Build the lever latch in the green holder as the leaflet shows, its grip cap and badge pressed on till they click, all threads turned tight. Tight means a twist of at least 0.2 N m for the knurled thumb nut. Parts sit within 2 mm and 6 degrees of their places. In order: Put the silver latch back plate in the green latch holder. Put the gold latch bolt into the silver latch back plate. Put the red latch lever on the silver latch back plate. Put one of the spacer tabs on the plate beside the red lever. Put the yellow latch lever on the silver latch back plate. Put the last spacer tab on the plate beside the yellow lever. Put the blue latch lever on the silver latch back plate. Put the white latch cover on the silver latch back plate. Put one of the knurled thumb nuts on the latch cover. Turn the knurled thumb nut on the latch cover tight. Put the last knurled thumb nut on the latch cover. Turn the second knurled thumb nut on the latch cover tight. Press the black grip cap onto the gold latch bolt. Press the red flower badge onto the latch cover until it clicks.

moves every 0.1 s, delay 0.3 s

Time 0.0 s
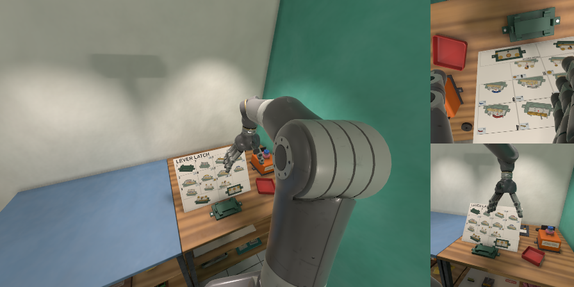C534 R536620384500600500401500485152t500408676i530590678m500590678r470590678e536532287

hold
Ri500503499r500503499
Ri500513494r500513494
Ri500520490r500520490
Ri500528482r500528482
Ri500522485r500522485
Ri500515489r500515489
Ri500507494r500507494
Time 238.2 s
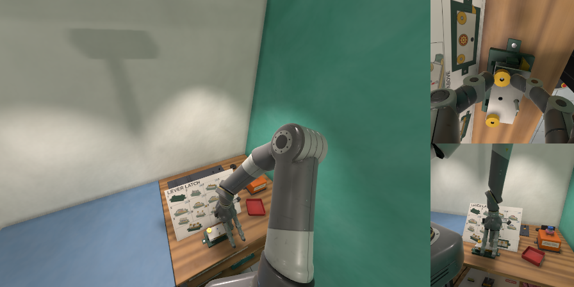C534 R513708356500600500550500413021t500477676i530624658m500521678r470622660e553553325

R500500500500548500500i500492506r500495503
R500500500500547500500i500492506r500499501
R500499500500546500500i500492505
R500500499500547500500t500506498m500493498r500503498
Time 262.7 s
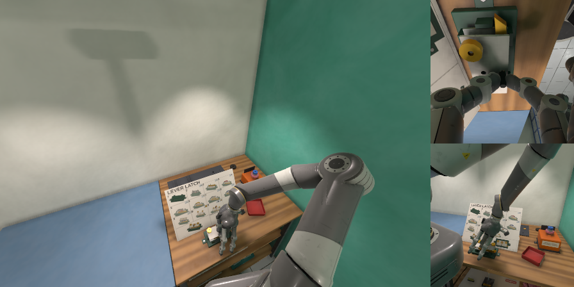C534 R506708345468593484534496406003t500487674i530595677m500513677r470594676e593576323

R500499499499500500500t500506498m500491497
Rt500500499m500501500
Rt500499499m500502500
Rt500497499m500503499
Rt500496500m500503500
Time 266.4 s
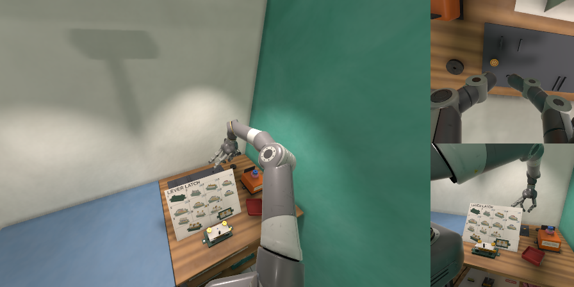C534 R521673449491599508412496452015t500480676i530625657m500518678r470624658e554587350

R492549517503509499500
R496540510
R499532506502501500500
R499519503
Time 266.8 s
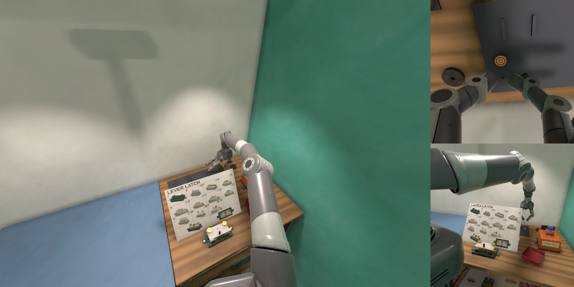C534 R515697461496599513403499474015t500480676i530625657m500518678r470624658e542608358

hold
R500500500
R501500500500500500500
hold
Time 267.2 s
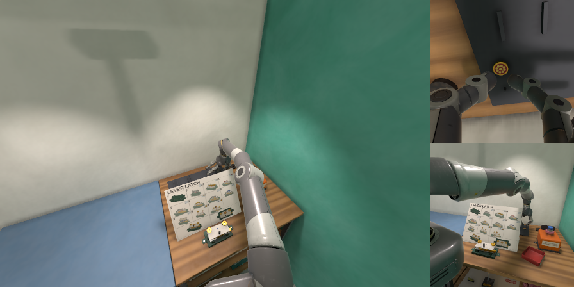C534 R514711464496599515402500479015t500480676i530625657m500518678r470624658e537619359

hold
R500508502
R500516503
R499519503
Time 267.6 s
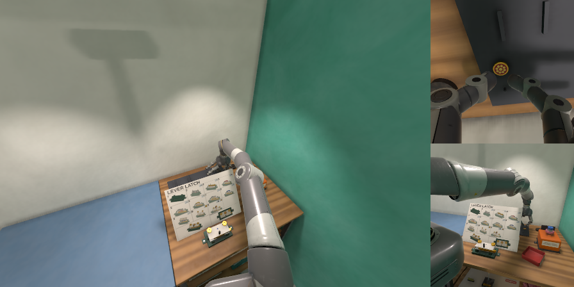C534 R514711464497599515402500479015t500480676i530625657m500518678r470624658e537619360

R499514502
R500507500
hold
hold
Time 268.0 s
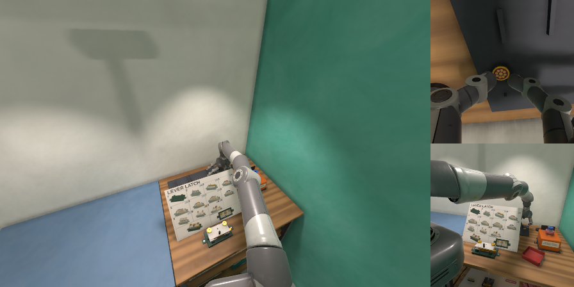C534 R514716465496599515402500478015t500480676i530625657m500518678r470624658e534626360

hold
Rt500504500m500496500r500501499
Rt500505500m500495500
Rt500505500m500495500
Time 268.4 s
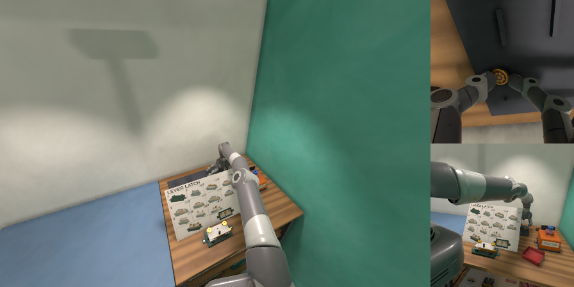C534 R514718465496599515402500479015t500480676i530625657m500518678r470624658e534627360

Rt500505500m500501500
Rt500504498i500499501m500494497r500501499
Rt500508496i500493506m500487494r500497502
R500499500t500511495m500481492r500493506
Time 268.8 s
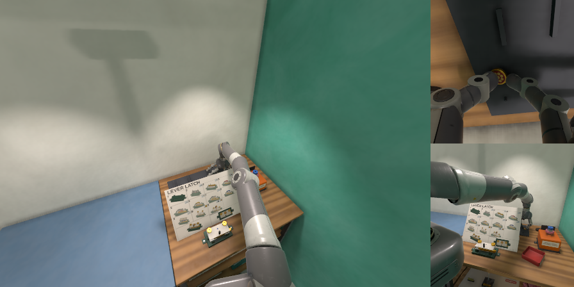C534 R514718465497599515402500479009t500483676i530625657m500515679r470623658e534627360

R500494500i500492506m500483494r500491507
R500488500i500492506m500485494r500493505
R500483499i500492506m500486495r500494504
R501480498t500513494i500492505r500493504e509484500
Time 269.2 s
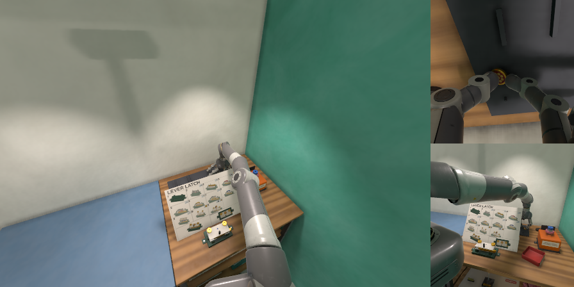C534 R514718465497599515402500478007t500483676i530620661m500513677r470618663e534627360

R501475498i500492505r500493505e510482499
R500474497i500492505r500492505
R500483498i500492505
R500495499i500492505r500499500
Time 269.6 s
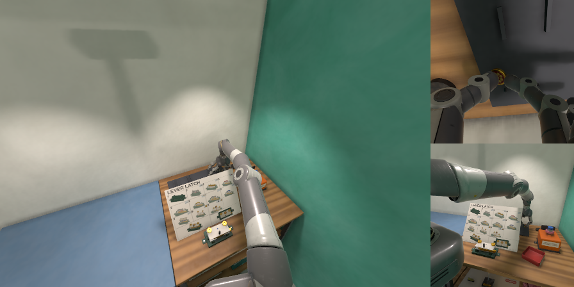C534 R514711465497599515402500479007t500483676i530611668m500513677r470610669e536621360

Ri500493503r500500499
Rr500499500
Rt500510496i500499500m500490496r500498501
Rt500503499i500502499m500496499r500500501
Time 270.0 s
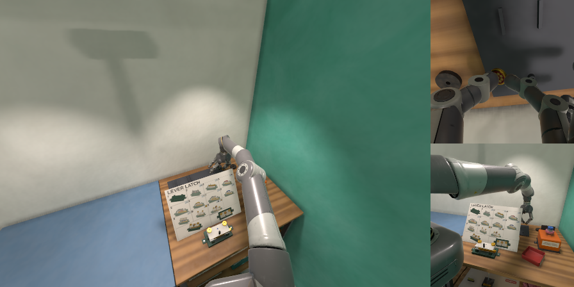C534 R514704464497599515402500478007t500483676i530601673m500513677r470602674e539615359

Rt500499500i500503499m500501500r500501500
Rt500498500m500502500
Rt500497500m500503500
hold
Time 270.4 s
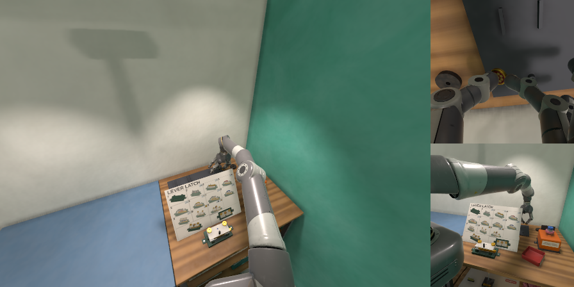C534 R514704464497599515402500478007t500483676i530598675m500513677r470602673e539616359

Ri500511494r500510493
Ri500516490m500502500r500516489
Rt500500499i500516489r500517488
Ri500513490m500501501r500513490
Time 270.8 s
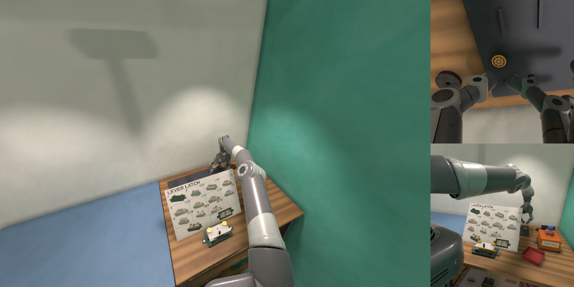C534 R514704464497599515402500479013t500480677i530600674m500516677r470602673e539616359

Ri500510492m500501501r500508494
Ri500507494
Rr500502498
R500501500i500502498r500501499
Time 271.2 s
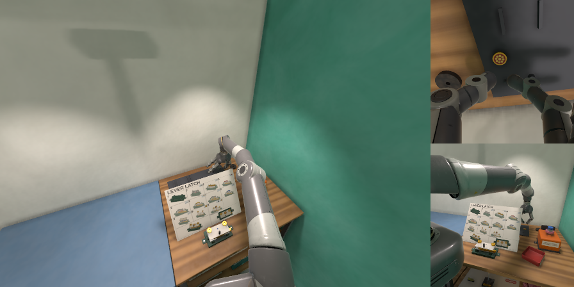C534 R514704464497599515402500478015t500479676i530617663m500517677r470620661e539616359

R501508499r500503497
R502516499
R502519500
R502516500
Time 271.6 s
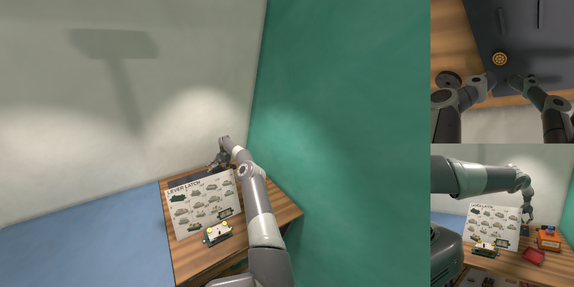C534 R514704464497599515402500479015t500480676i530624658m500518678r470622660e538616359

R501509499
hold
hold
hold
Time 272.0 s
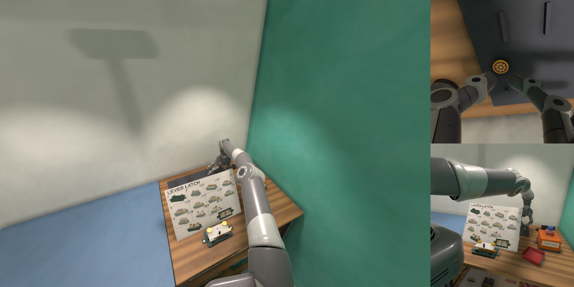C534 R515711464496599515402500479015t500480676i530624657m500518678r470622659e539620360

R500507501
R500513501
R500514501
R500509501
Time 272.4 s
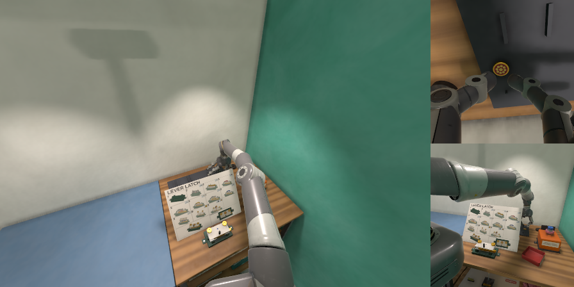C534 R515712464497599515402500479015t500480676i530624657m500518678r470622659e539620360

R500505500
hold
hold
Rt500504500m500496500r500502498
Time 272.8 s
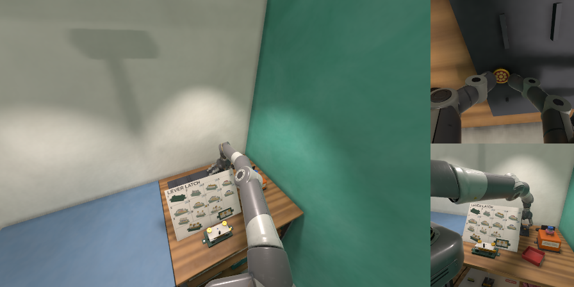C534 R515718464496599515402500478015t500480676i530624657m500518678r470622659e537625360

Rt500505500m500495500
Rm500495500
Rt500505500m500494500
R500500500t500505500m500494500
Rt500505500m500499499
